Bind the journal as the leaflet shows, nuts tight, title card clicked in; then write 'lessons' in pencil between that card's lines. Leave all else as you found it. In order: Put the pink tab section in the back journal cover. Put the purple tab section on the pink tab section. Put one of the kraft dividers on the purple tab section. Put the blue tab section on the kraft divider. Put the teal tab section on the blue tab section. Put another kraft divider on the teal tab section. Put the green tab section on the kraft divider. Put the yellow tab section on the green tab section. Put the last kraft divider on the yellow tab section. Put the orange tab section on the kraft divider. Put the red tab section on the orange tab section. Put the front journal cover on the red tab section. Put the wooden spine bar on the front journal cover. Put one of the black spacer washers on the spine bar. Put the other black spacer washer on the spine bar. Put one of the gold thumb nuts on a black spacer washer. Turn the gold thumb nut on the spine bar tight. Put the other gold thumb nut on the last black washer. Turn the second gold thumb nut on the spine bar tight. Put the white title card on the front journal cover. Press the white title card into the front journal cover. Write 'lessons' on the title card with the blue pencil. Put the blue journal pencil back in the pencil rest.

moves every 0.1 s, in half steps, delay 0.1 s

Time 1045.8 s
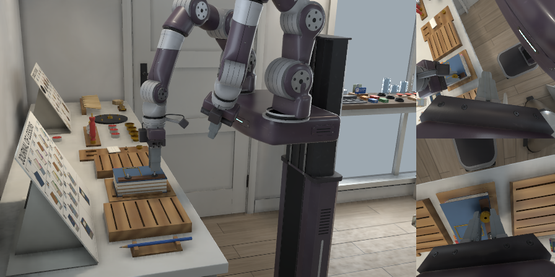C517 R464621569500600500529500404022e489504598 L507591565481585549589536473000e540477547

R502510502
R502510504
R502510504
R502508504
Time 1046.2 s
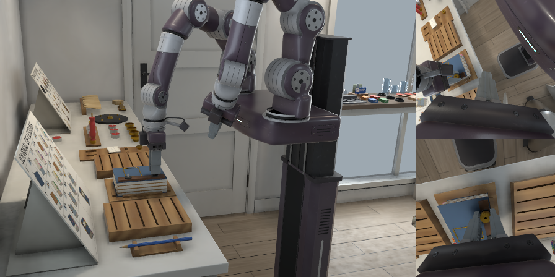C517 R464623569500600500529500404022e488506597 L507591565481585549589536473000e540477547

R502502504
hold
hold
R502500504502542500500
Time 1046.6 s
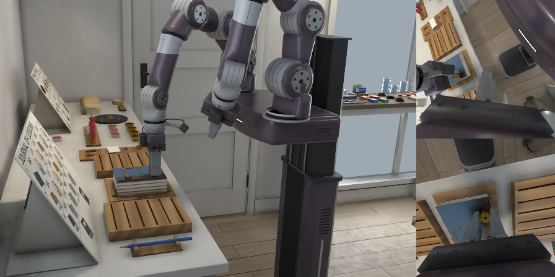C517 R464624569500600499529499404022e488506597 L507591565481585549589536473000e540477547

R502500504502584500500
R502500504500598500500
R502500504500600500500
R502500504500600498500
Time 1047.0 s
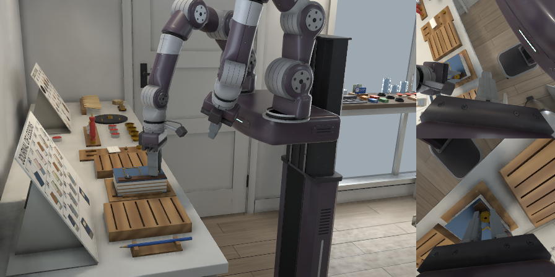C517 R464624569499600500471500404022e488506597 L507591565481585549589536473000e540477547

R502500504500600498500
R502500504500602500500
R502500504500600500500
R502500502500602500500
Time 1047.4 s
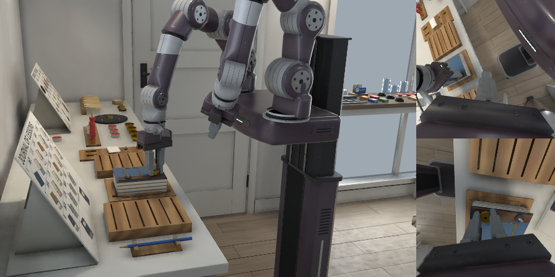C517 R464624569500600500414500449022e488507597 L507591565481585549589536473000e540477547

R502500502500602500500
R502500504498600500500
R502500504498594500500
R502500504500560500500
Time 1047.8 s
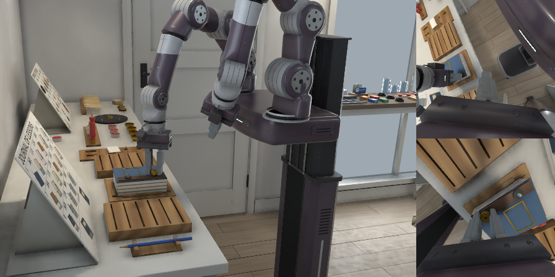C517 R464624569500600500402500522022e488507597 L507591565481585549589536473000e540477547

hold
hold
hold
R502498502500500500500
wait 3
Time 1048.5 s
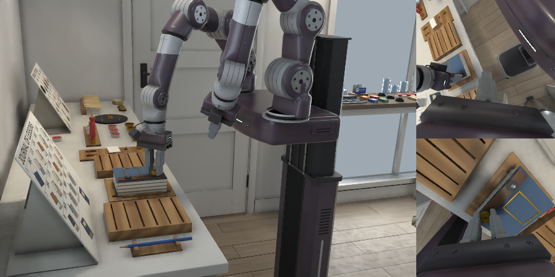C517 R464624569499600500408500539022e488507597 L507591565481585549589536473000e540477547

R502498502500500500515
R502498502500500500511
hold
hold
R500498502
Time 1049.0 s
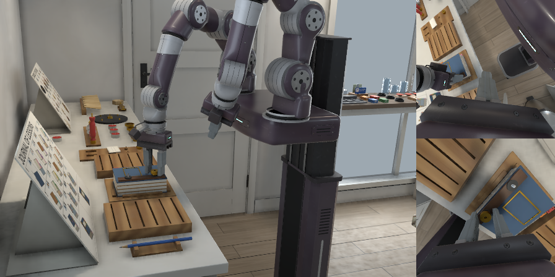C517 R464624569500600500408500539033e488507597 L507591565481585549589536473000e540477547

hold
R500498502500482500500
R502498502500440500500
R502498502500406500500
R502498502500394500500
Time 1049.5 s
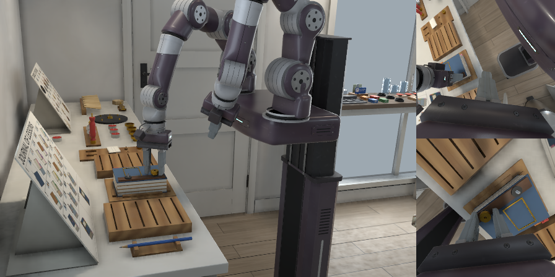C517 R464624569500600500401500511033e488507597 L507591565481585549589536473000e540477547

R502498502500392500500
R500498502500392500500
R500498502500392500500
R502500502500392500500
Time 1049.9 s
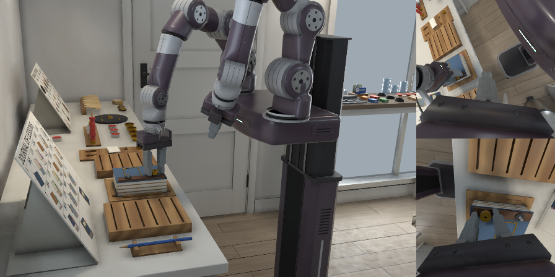C517 R464624570500600500423500436033e488507597 L507591565481585549589536473000e540477547

R502500500500392500500
R502498500500392500500
R502498502500392502500
R502498502500392502500
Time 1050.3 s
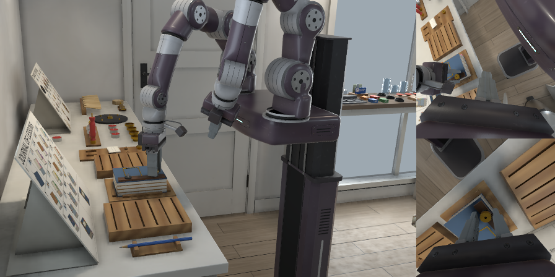C517 R464624569500600500493500400033e488507597 L507591565481585549589536473000e540477547

R502498502500390500500
R502498502502390500500
R502500502502390500500
R502500502500392500500
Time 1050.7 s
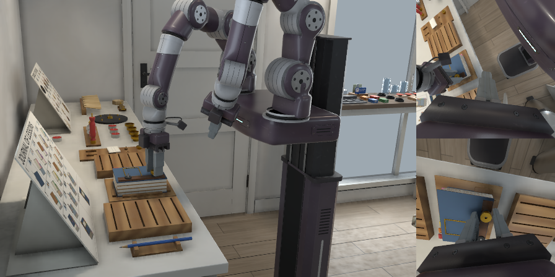C517 R464624569500600500568500427033e488507597 L507591565481585549589536473000e540477547

R500498502500392500500
R500498502500390500500
R502498502500390500500
R502498502500392502500
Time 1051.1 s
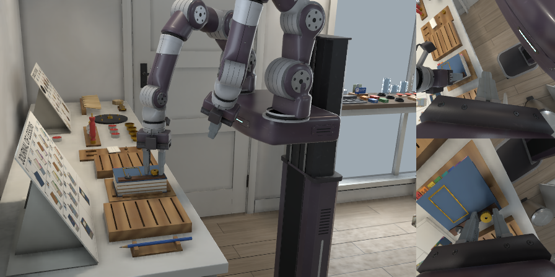C517 R464624569500600500600500499033e488507597 L507591565481585549589536473000e540477547

R502498502500392502500
R502498502500390500500
R502498502500390500500
R502498502500390502500
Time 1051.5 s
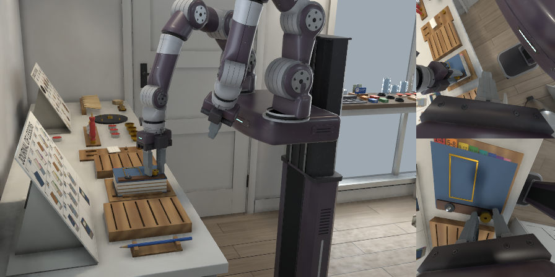C517 R464624569500600500570500572033e488507597 L507591565481585549589536473000e540477547

R502498502500392502500
R502498502500392500500
R502500502500392500500
R500500502500390500500
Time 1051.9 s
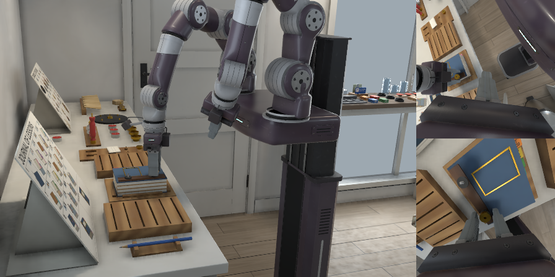C517 R464624570500600500497500600033e488507597 L507591565481585549589536473000e540477547

R502498502500408500500
R502498500500450502500
hold
R502498502
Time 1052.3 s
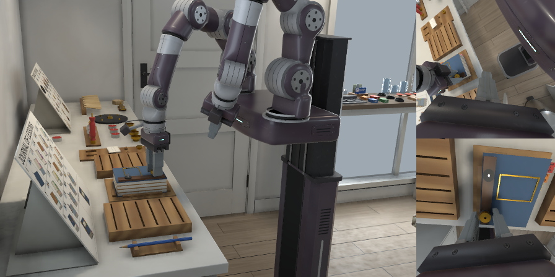C517 R464624569500600500446500584033e488507597 L507591565481585549589536473000e540477547

hold
R500498502500500500474
hold
hold
hold
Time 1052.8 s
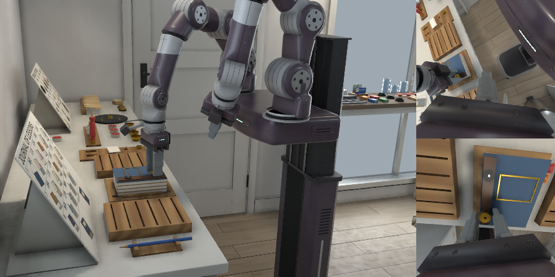C517 R464624569500600500446499584033e488507597 L507591565481585549589536473000e540477547

hold
hold
R502498504500518500500
R502498504500558500500
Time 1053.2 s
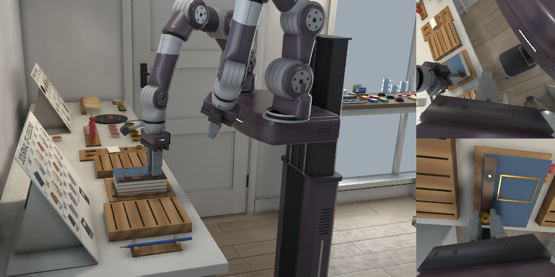C517 R464624569499600500446500584022e488507597 L507591565481585549589536473000e540477547

R502498504500594498500
R502498504498608498500
R502498504498610500500
R502498502500608500500
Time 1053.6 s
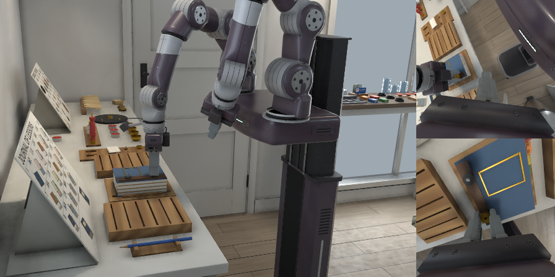C517 R464624569500600500503500600022e488507597 L507591565481585549589536473000e540477547

R502498502500610500500
R502498502500608500500
R502498502500608500500
R502498502500608500500
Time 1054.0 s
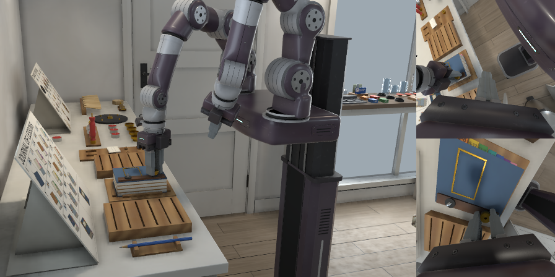C517 R464624569500600500574500567022e488507597 L507591565481585549589536473000e540477547

R502498502500610500500
R502498502500610500500
R500498502500610500500
R500498502498610500500
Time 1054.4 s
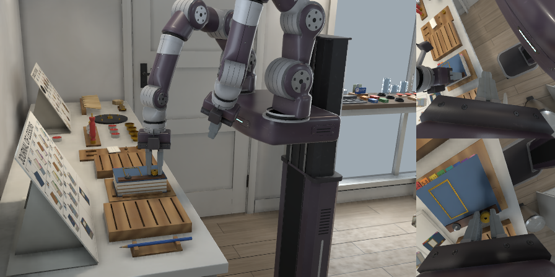C517 R464624570500600500600500493022e488507597 L507591565481585549589536473000e540477547

R500498502498608500500
R500498502500608500500
R500498502500610500500
R500498502498610500500
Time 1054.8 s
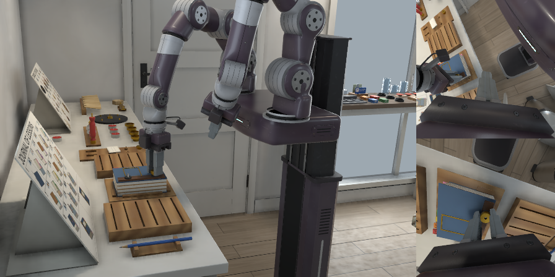C517 R464624569500600500563501422022e488507597 L507591565481585549589536473000e540477547

R500498502498610500500
R500498502498608500500
R500498504498608500500
R500498504498610500500
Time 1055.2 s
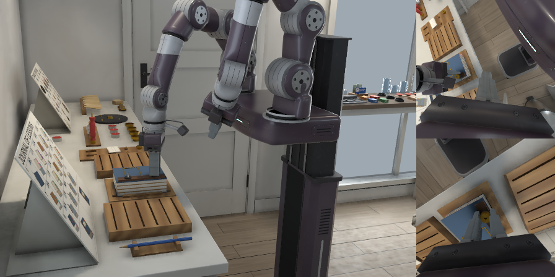C517 R464624569500600501487501401022e488507597 L507591565481585549589536473000e540477547

R500500504500610500500
R500500504500608500500
R500498504500608502500
R500498504500608500500
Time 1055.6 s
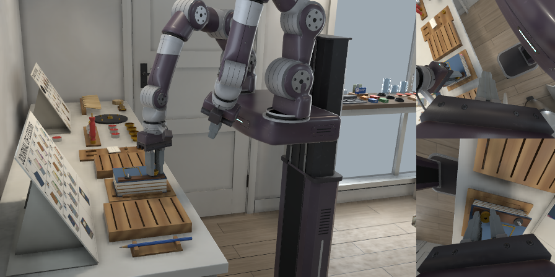C517 R464624569500600500419500441022e488507597 L507591565481585549589536473000e540477547

R499498506500610500500
R501498506500610500500
R501498506500592500500
R502500504500550500500
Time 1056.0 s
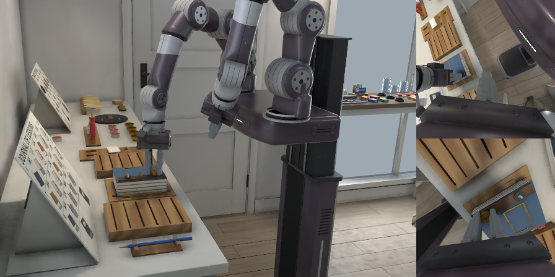C517 R464624569500600500402500518022e488507597 L507591565481585549589536473000e540477547

hold
R502498504500502500500
hold
hold
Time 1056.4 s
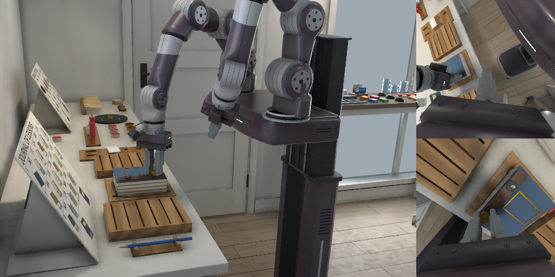C517 R464624569500600500408500540022e488507597 L507591565481585549589536473000e540477547

R502498504500498500514
R502498504500498500511
hold
hold
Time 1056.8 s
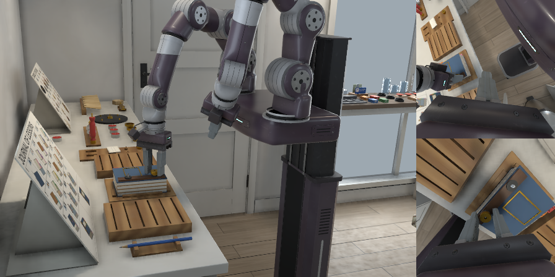C517 R464624569500600500408500540033e488507597 L507591565481585549589536473000e540477547

R502498502500484500500
R502498502500442500500
R502498502500406502500
R500500500500394502500
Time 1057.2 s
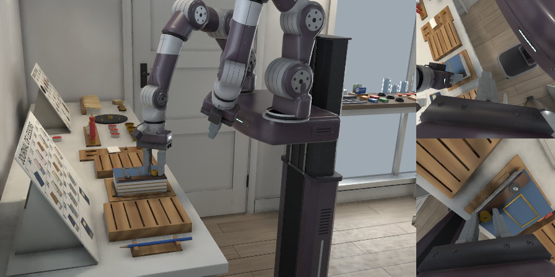C517 R464624569500600500402500522033e488507597 L507591565481585549589536473000e540477547

R502500500500390500500
R502498502500390500500
R502498502500390500500
R500498502500390500500
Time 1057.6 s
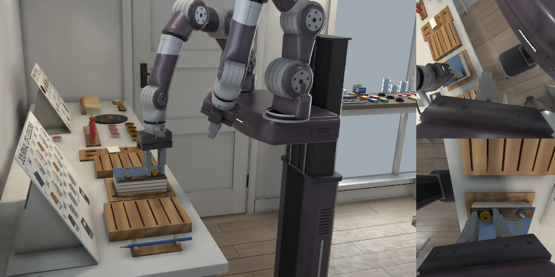C517 R464624569500600500416500445033e488507597 L507591565481585549589536473000e540477547

R500498502500392500500
R502498502500390500500
R502498502500390500500
R502498502500390500500
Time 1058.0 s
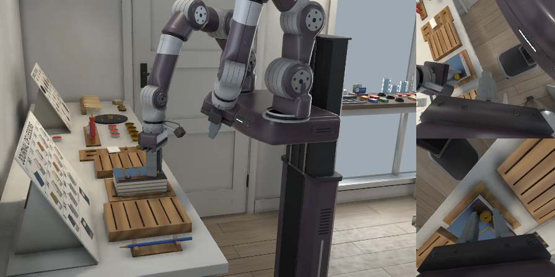C517 R464624569500600500482500402033e488507597 L507591565481585549589536473000e540477547

R502498502500390502500
R502498502500390502500
R502498500502392500500
R500498500502392500500
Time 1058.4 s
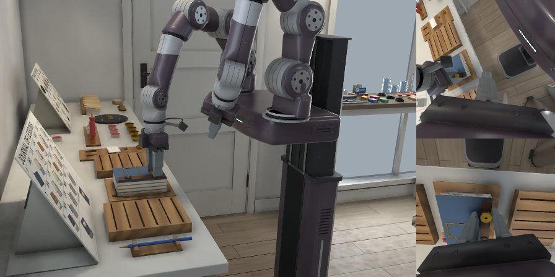C517 R464624569500600500560500420033e488507598 L507591565481585549589536473000e540477547

R500498502500392500500
R502500502500392500500
R502500502500390502500
R502498502500390502500
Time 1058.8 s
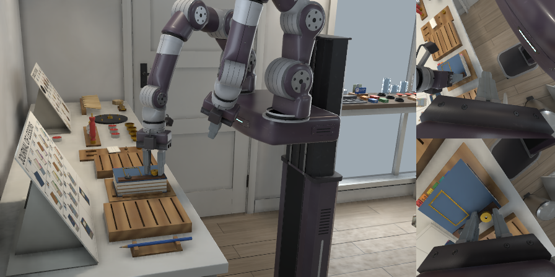C517 R464624569500600500599500487033e488507597 L507591565481585549589536473000e540477547

R502498502500392500500
R502498502500390500500
R502498502500390500500
R502498502500390502500e496496496 Le502500500
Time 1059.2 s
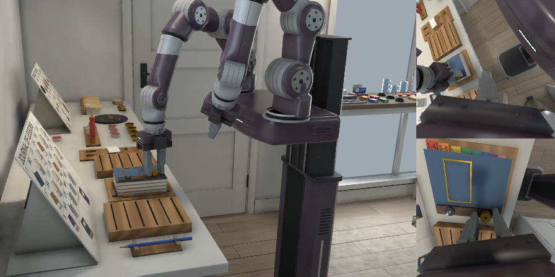C517 R464624569500600500578500563033e488507597 L507591565481585549589536473000e540477547

R502498502500390502500
R502498502500390500500
R502500502500392500500
R500498502500390500500
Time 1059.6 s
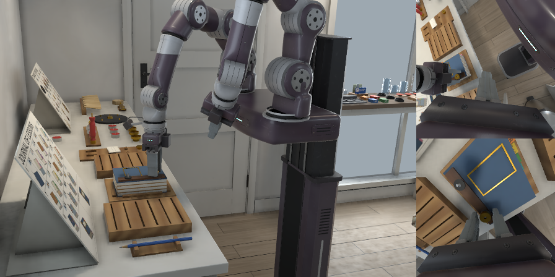C517 R464624569500600500507500600033e488507597 L507591565481585549589536473000e540477547

R500498502500408502500
R502498502500450502500
R502498502500486500500
hold
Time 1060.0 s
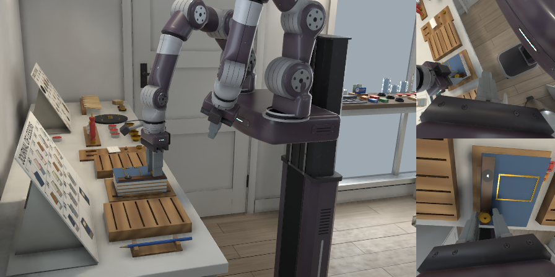C517 R464624569499600500447500585033e488507597 L507591565481585549589536473000e540477547

hold
R502500500500500500475
hold
R502498502
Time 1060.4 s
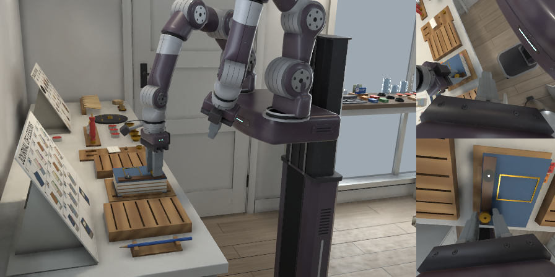C517 R464624569500600500447500585027e488507597 L507591565481585549589536473000e540477547

hold
R502498504500518500500
R502498502500560500500
R502498502498594500500
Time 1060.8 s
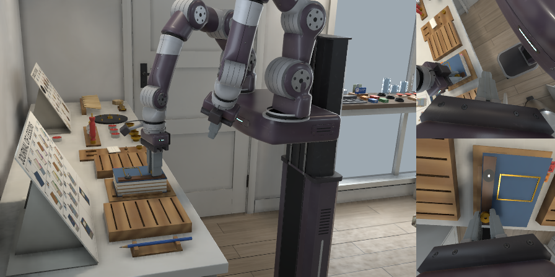C517 R464624569500600500451500587021e488507597 L507591565481585549589536473000e540477547

R502498502498608500500
R502498502500608500500
R502498502500608500500
R502498502498608500500
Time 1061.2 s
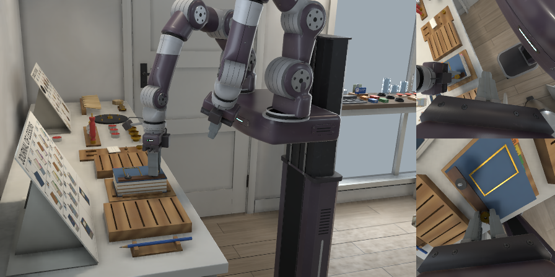C517 R464624569500600500523500597021e488507597 L507591565481585549589536473000e540477547

R502498502498608500500
R502498502498608500500
R502498502498610500500
R502498502498610500500
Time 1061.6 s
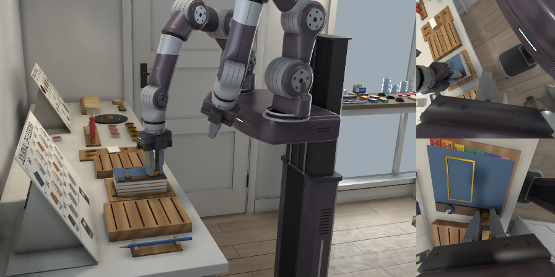C517 R464625569500600500586500551021e488507597 L507591565481585549589536473000e540477547

R500498502498610500500
R500498502500608500500
R500498502500608500500
R500498502498610500500
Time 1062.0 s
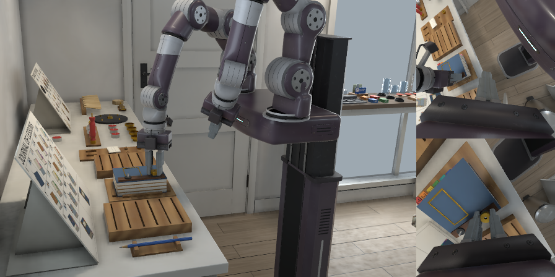C517 R464625569500600500596500472021e488507597 L507591565481585549589536473000e540477547

R500498502498610500500
R500498502498610500500
R500498502498610500500
R500498502498608500500
